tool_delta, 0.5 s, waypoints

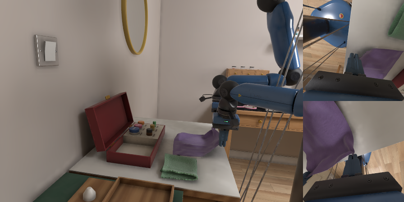R 344 333 967, -2 99 -14, 45 13 88, 2. L 301 333 761, 3 99 14, -98 0 21, 2. Base. Camera 404, 1 21 98, 100 -3 0

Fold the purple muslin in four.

R489503496500500500498 L500491497500500500498 B500500500
